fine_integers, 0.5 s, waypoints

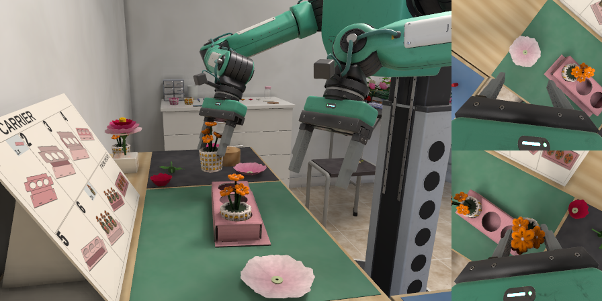R 579 55 125, 38 21 -90, 48 -88 0, 56. L 496 381 160, 39 12 -91, 30 -95 0, 86. Base. Camera 816 843 346, -32 -91 -27, -94 33 0
57859,5461,12541,-28653,-7275,-6561,5622,49621,38106,15996,-29748,-4536,-6343,8598,0,0,0

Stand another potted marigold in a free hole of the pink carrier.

56834,16962,11136,-27436,-9841,-6309,5094,49614,38137,15987,-29749,-4531,-6354,8598,-6,-3,0
